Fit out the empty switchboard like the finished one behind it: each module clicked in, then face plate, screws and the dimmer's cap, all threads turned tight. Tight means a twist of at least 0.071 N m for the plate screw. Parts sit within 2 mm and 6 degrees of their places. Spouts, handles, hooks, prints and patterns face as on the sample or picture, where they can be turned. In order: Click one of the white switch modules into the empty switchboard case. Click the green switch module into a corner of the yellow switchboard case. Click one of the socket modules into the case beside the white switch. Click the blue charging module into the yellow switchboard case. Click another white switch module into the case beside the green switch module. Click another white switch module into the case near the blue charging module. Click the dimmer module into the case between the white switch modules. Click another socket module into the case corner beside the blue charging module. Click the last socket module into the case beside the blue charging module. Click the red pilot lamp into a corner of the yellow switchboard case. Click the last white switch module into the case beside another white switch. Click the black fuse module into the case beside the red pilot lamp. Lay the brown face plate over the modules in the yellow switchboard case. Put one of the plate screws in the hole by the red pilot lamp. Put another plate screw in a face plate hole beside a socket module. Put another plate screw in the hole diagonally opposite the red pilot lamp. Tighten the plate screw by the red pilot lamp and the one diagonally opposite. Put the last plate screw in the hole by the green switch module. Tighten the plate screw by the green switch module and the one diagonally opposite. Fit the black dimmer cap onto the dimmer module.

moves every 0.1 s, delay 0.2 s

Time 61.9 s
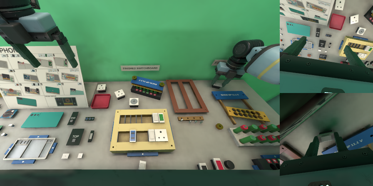C550 R618605355500600500594499465043e620549279 L434547318500600500600500501110e379509266 E500550

R484470492500486500500
R469476484500481500500
R454486477499477501500
R447493473499475501500e508498492
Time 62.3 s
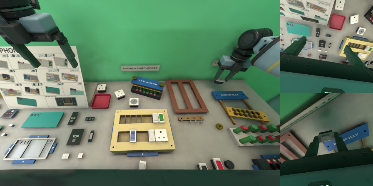C550 R610593352501600501598500482043e623545276 L434547318500600500600500501110e379510266 E500550

R444496472499475500500e503498497
R443497471499475500500e499500501
R442497472499474501500e495501505
R443498472499474501500e492502508
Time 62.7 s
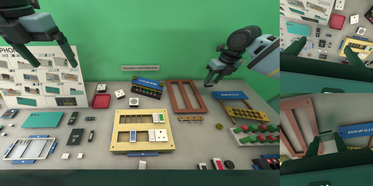C550 R587590340501600500598499520043e625545275 L434547318500600500600500501110e379509266 E500550

R443497472500474501500e488500512
R443497472499474500500e483500516
R443497472499475500500e480500518
R443497472500475501500e475499520
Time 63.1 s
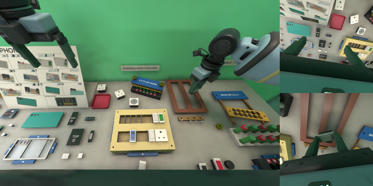C550 R562589328501600500583499556043e620545279 L434547318500600500600500501110e379509266 E500550

R444497472500474500500e472499521
R444496473500474500500e468499522
R444497472499475500500e464499522
R443496472499475500500e458498522
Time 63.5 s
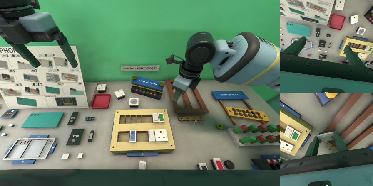C550 R537588317501600501556499583043e607544288 L434547318500600500600500501110e379509266 E500550

R444496473500475501500e454498520
R448497475500476501500e457498516
R453498477500478500500
R463504482500482500500
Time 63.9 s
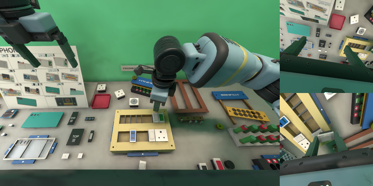C550 R513586305500600500521500598043e588543297 L434547318500600500600500501110e379509266 E500550

R473509487500487501500
R486511493499492501500
R496511498
R500507500500499500500
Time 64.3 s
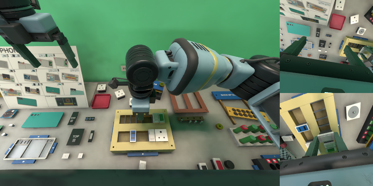C550 R501589299500600500500500600043e577545300 L434547318500600500600500501110e379510266 E500550

hold
hold
R499506500
R498512500
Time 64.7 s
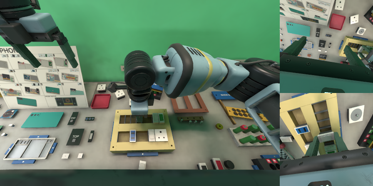C550 R501591299500600500499500600043e577546300 L434547318500600500600500501110e379510266 E500550

R499513500
R500510500
R500506500
hold
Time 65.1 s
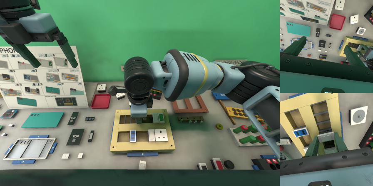C550 R500596299500600500499500600043e576549299 L434547318500600500600500501110e379510266 E500550

hold
R500507500
R500514500
R500519500
R500521500
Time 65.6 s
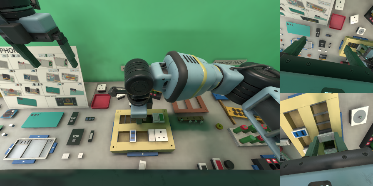C550 R500597299500600500500500600043e576550299 L434547318500600500600500501110e379510267 E500550

R500522500
R500523500
hold
hold
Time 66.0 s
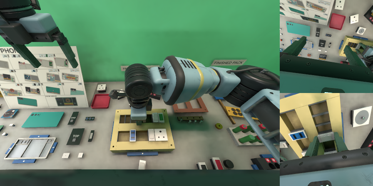C550 R500600300500600501499499600043e576552300 L434547318500600500600500501110e379510267 E500550

R500509500
R500501500e501498500
R500499500e500495501
hold
hold
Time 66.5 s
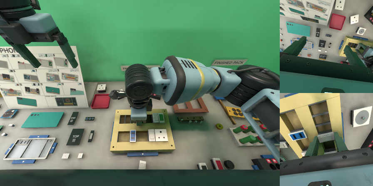C550 R500599299500600501500499600043e577550299 L434547318500600500600500501110e379509266 E500550

hold
R500499500499500500512
hold
hold
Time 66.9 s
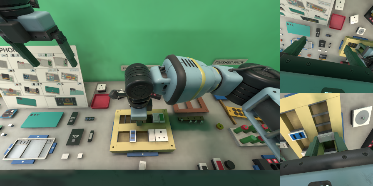C550 R500599299500600501499499600050e577550299 L434547318500600500600500501110e379509266 E500550

hold
R500499500
R500491502
R499483505
R496483515
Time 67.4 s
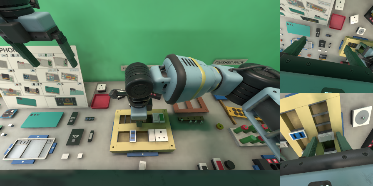C550 R500598299500600500499500600055e577549299 L434547318500600500600500501110e379509266 E500550

R494488527
R492497539
R490505544
R491510540
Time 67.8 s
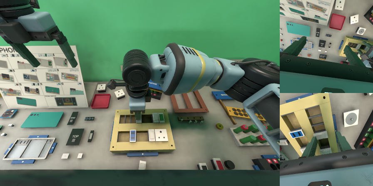C550 R499592307500600500499500600055e573546300 L434547318500600500600500501110e379509266 E500550

R493512532501501500500
R495510520
R497508511
R499504505
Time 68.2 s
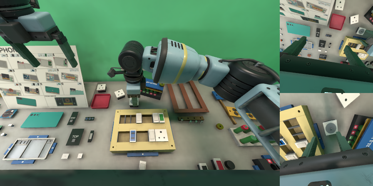C550 R495596323500600500500500600055e568548300 L434547318500600500600500501110e379509266 E500550

hold
hold
R500500500
R500501500
R499506500
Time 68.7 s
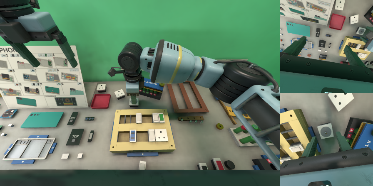C550 R495597325500600500500500600055e567548300 L434547318500600500600500501110e379509266 E500550

R498512500e497502500
R498517499
R498517499
R499514499
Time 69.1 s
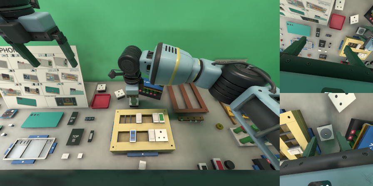C550 R494602325500600500500500600055e567550300 L434547318500600500600500501110e379509266 E500550

R500508500
R500504500
hold
hold
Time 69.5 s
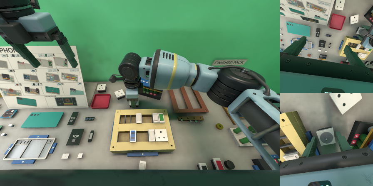C550 R494606325500600500500500600055e566552300 L434547318500600500600500501110e379509266 E500550

hold
R500500500500500500460
R500500500500500500460
R500500500500500500460
R500500500500500500490
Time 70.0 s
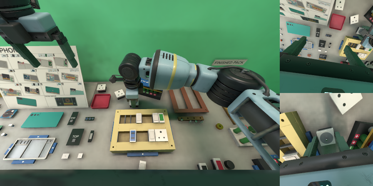C550 R494606325500600500500500600044e566552300 L434547318500600500600500501110e379509266 E500550

R500495500500500500490
R500487500500500500490
R501476500
R501467499
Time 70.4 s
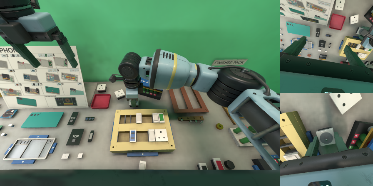C550 R494604325500600500500500600043e566551300 L434547318500600500600500501110e379509266 E500550

R504467494
R508474487
R515482477e519490499
R522488465e528493497
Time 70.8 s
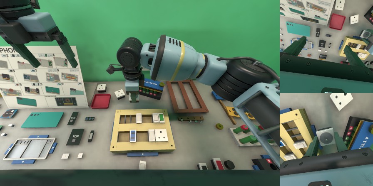C550 R496591322500600501500499600043e569545300 L434547318500600500600500501110e379509266 E500550

R525492459
R524494460 L500500500
R520499467499499499500
R515506475
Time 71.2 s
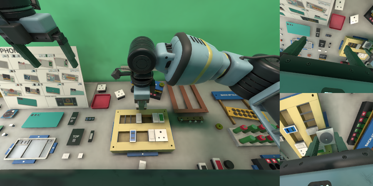C550 R505587306499600501500499600043e581544299 L434548318500600500600500501110e379510267 E500550

R509510485
R504510493499500500500
R500507498
R499504500
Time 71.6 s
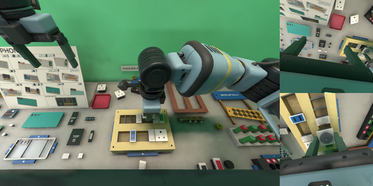C550 R510590299500600500499500600043e585546298 L434548318500600500600500501110e379510266 E500550

hold
hold
hold
R499506500
R498512500
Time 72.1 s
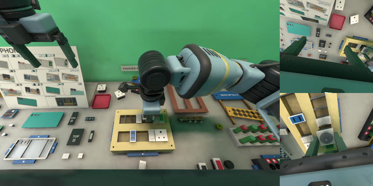C550 R510591299500600500499500600043e585547298 L434548318500600500600500501110e379510266 E500550

R499513500
R500511500
R500507500
hold
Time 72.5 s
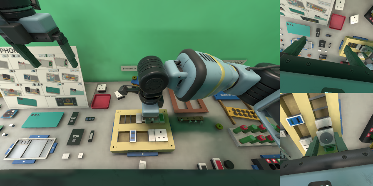C550 R509596299500600500499500600043e585550298 L434548318500600500600500501110e379510266 E500550

hold
R500505500
R500512500
R500516500
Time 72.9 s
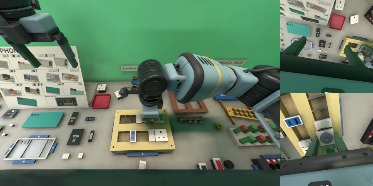C550 R509598299500600500499500600043e585551298 L434548318500600500600500501110e379510266 E500550

R500516500
R500517500
R500519500
R500520500
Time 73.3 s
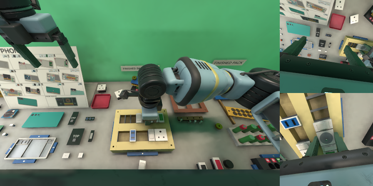C550 R509600300500600501499499600043e585552298 L434548318500600500600500501110e379510267 E500550

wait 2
R500513500e502503500
R500507500
R500503500
R500499500
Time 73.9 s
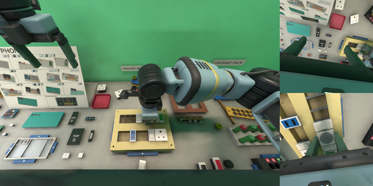C550 R509599299500600501499499600043e585551298 L434547318500600500600500501110e379510267 E500550

hold
hold
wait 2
R500498500500500500512
hold
